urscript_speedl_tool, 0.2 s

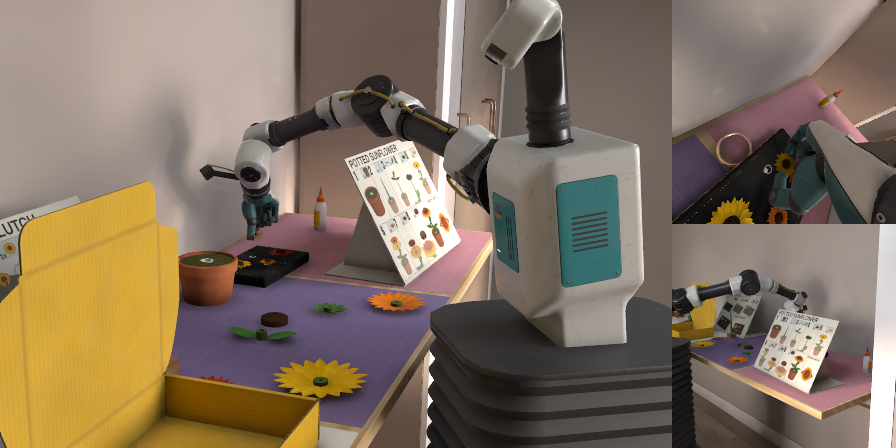R -177 506 1905, 0 100 1, 5 -1 100, 17, tips 17 24 107, 17 68 107, 6 44 68, -10 42 60, -21 41 55. Base. Camera 573, 0 24 97, 100 -2 0

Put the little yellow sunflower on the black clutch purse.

speedl(in_tool([0.006, 0.000, 0.062, 0.00, 0.00, 0.00]), a=5)
rq_move(218)
set_thumb([0.000, 0.000, 0.000])
set_index([0.000, 0.000, 0.000])
set_middle([0.000, 0.000, 0.000])
set_ring([0.000, 0.000, 0.000])
set_little([0.000, 0.000, 0.000])
set_base([0.000, 0.000, 0.00])
